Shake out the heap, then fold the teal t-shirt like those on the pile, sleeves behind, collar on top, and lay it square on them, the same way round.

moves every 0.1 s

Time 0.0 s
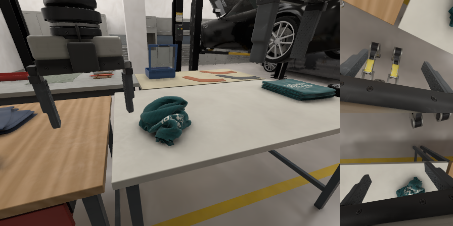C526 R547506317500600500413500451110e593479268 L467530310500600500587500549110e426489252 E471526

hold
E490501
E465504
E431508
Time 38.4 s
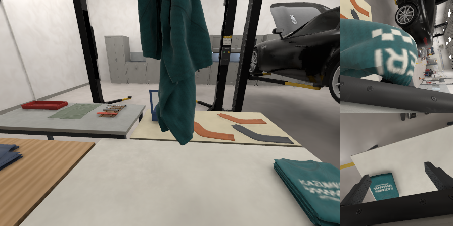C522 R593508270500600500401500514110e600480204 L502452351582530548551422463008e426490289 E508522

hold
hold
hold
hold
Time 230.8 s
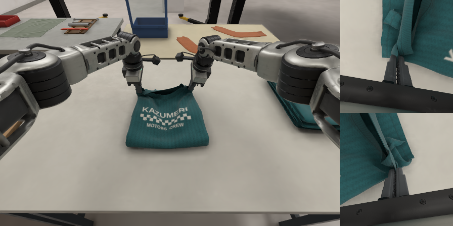C548 R524606383483596524504477597003e560536305 L468606379500599513500513401004e443539305 E500548

R500500500
hold
L500500500
R500501501 L500501501
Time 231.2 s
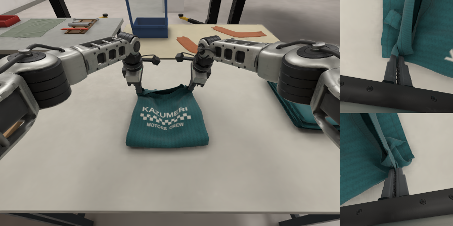C548 R523606383484596524504476597003e561536305 L468606379500599514499514401004e442539305 E500548

R500506506504501500500 L500507506504500500500
R499513511507502500500 L501513511507500500500
R500515513508502500500 L500515512508500501500
R500513512507501500513 L500512510508500500512
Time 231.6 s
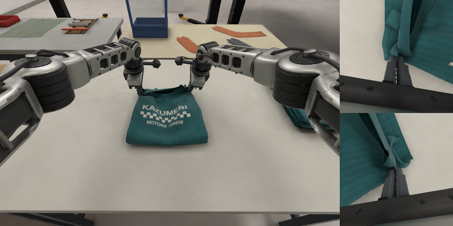C548 R523610387484593532506468595003e559539305 L468610383500598522499522402004e443541305 E500548

R501507507 L500508506505500500500
R500502503502500500507 L499504503502500500506
R500500503503501501500 L501500504502500500500
R500500506504501500500 L500499506504500500500e499496501
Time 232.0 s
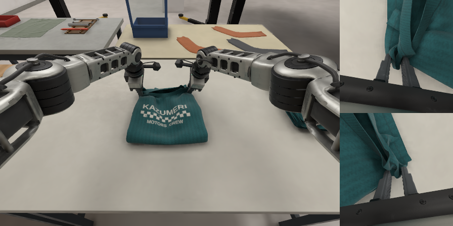C548 R523612389484591537507463593022e559540305 L468612385500596527499527404022e442543305 E500548

R499500510506501500500 L501500510506500500500
R499500513508501500500 L500500514509500500500
R499499515509502500500 L502500516510500500500
R499497515510502500503 L501497516511500500503
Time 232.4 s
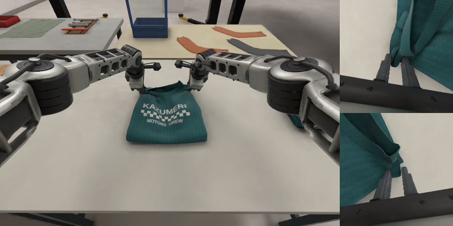C548 R523612394485587547509454588022e557542305 L468612391500592538499538408022e442542305 E500548

R499493513509501500500 L501493515512500500500
R501487511509501500505 L499487513512500500505
R504477507507501498500 L496478508509500500500
R508469501503501496510e515471502 L492469502506500500510
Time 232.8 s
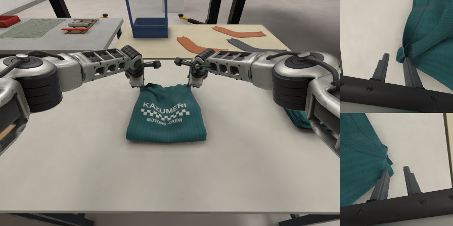C548 R524606399487580558510443582030e560538305 L468606396500585552499552415030e436540305 E500548

R514464492500500494500e521462501 L487464493
R520464483498500493510 L483463485500500500510
R525466479497500493500 L481466480
R526472479496500494500 L480472480
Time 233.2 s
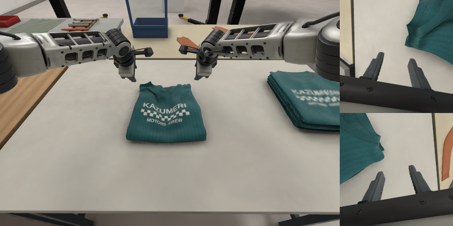C548 R532591393495582557504443582050e571522304 L461591390500584554499554416050e421529302 E500548

R517483486497500496500 L487483487
Le494493497
L500501500500500500500
hold
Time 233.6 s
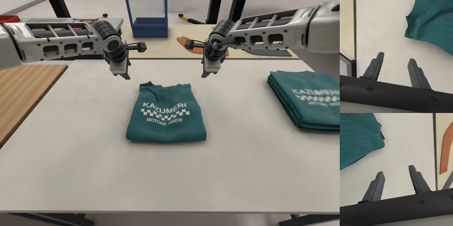C548 R536586389498584555502445584050e576517303 L457587387500584554499554416050e416525300 E500548

hold
E498500
E481498
E452495
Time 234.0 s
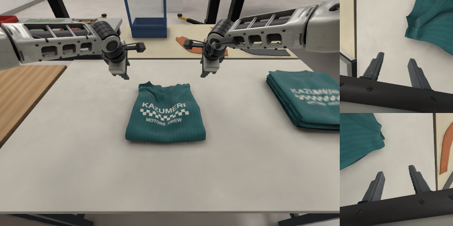C548 R533586390497584555501445584050e574517304 L455587386499584555501555416050e414525299 E499548

E423491
E409490
E418490
E446494
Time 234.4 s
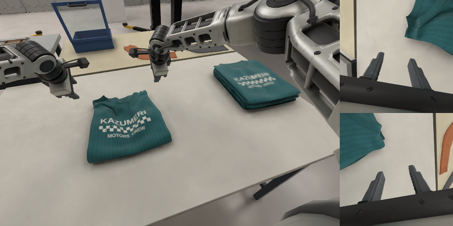C546 R477587391478584550473445579050e545518324 L405587361481584551529555421050e396526265 E479546

hold
hold
hold
hold
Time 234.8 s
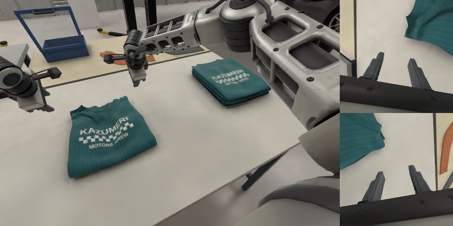C545 R462587388474584548466445576050e536518327 L393588352476584549536555424050e393526255 E474545

hold
hold
R498500500497506504500 L501500501498506503500
R496500500495512508500 L502500502497512507503
R495500499495514509500 L503500503497515509500
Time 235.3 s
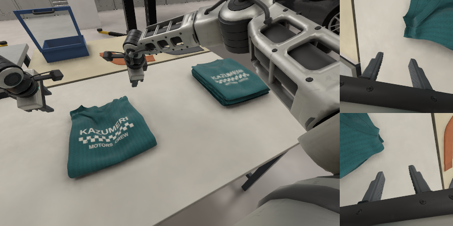C545 R461588388473584547479447582050e535519327 L393588352476584549523554419053e393526256 E474545

R495500499495514509503 L503500503497515509500
R496500500495514509500 L503500503497515509500
R496501500495514509500 L502501503497515509500
R496501499494514509500 L502501503496515509500
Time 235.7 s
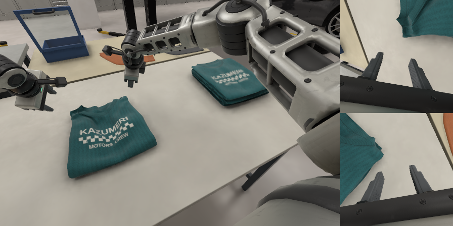C545 R459588388472584547504452588053e534520327 L394588353476583551497552414053e394526256 E474545

R496501499494514509500 L503501502496515509503
R496501500495515509500 L503501502497515509500e502497503
R496501500495515509503 L503501502497515509500
R496501499495514509500 L502501502497515508500
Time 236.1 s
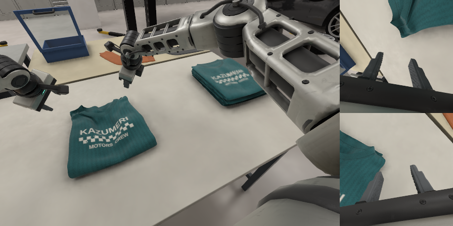C545 R458588388471584546530462588056e533521327 L396588354477582552471545416053e395525257 E474545

R496501499495514509500 L502501502497515508504
R496502499495514509500 L502501502497514509500
R496502500495514509500e496499499 L502502502496514509500
R497502500495514509500 L502502502496515509500
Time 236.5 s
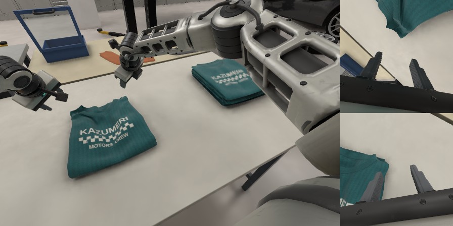C545 R456589387469583546552474581056e532521327 L396589355477582552447535423057e395525258 E474545

R497501499495514509500 L502501502497515509500
R497501499494514509500 L503501502497515508500
R497501499494514509503 L503502502497515508503
R497502499495514509500 L502503501497515509500e502496502
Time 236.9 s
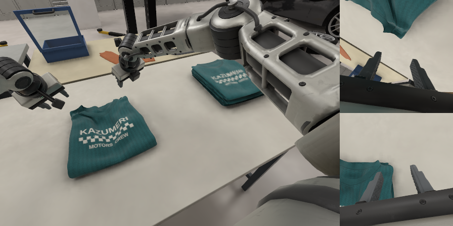C545 R455590387468583546571489570059e532522327 L397590356479582554427523436060e396525258 E474545

R497502499495514509500 L501502500496515509500
R498502499495514509500 L501501501497515509500
R498502499495514509500 L501502501497514508500
R498503499496511507500 L501503501497511506500
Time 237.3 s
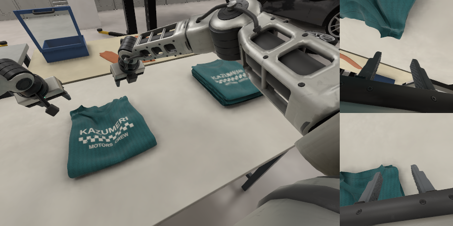C545 R454590387466582547584504553059e532522327 L398590356480582554413510452060e396524259 E474545

R498503499497507504500 L501502501498507504500
R498503499499503502500 L501503500
R498503499 L501504500500501501500
R498505499 L501505501
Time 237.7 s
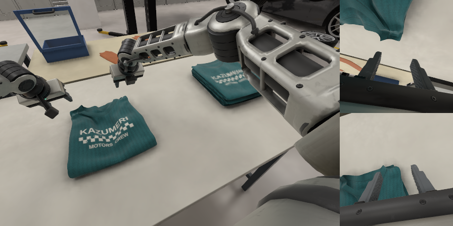C545 R453592386466581547586507550059e531523327 L399592357480582554410507457060e397525259 E474545

R499505499 L501505501
R499506499 L501506500
R498506499 L501506500
R498507499 L501507500
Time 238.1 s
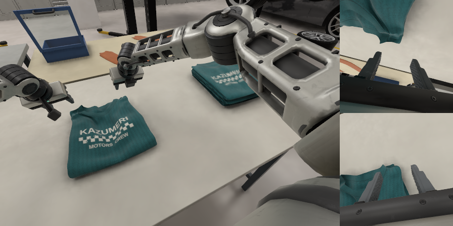C545 R452594386466581547586507550059e530524327 L399594357480582554410507456060e397526260 E474545

R499507499 L501507500
R499508499 L501508500
R499508499 L501508500
R499508499 L501508500
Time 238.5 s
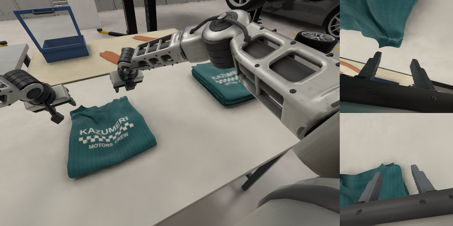C545 R451598385466581547586507550059e529526327 L399598357480582554410507457060e398528260 E474545

R499508499 L500508499
R499508499 L500508499
R499508499 L500508499
L500505500
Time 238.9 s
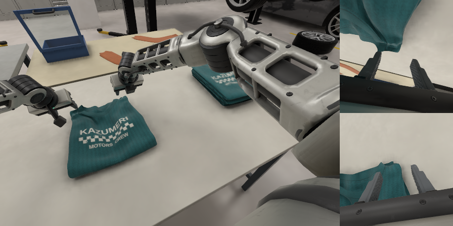C545 R451601385466581547586507550059e528528326 L400601356480582554410507456060e398530261 E474545

hold
R500500500
hold
R500502500 L500501500
R499508500 L500507501
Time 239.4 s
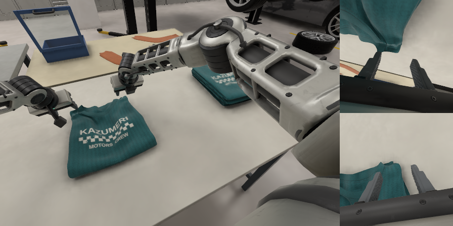C545 R451602385466581547586507550059e528529326 L399602357480582554410507456060e398530261 E474545

R499514501 L500514502
R499517501 L500517503
R499515501 L500515503
R499514500 L501514502
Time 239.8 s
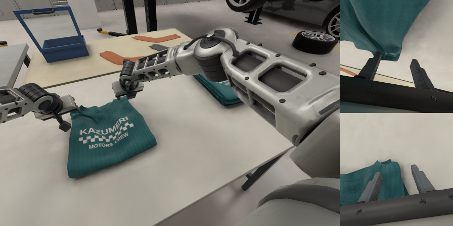C545 R451609385466581547586507550059e526533326 L399609358480582554410507456060e400535262 E474545

R500513500 L500513501
R500513500 L500513500
R500512500 L500512500
R500511500 L500511500
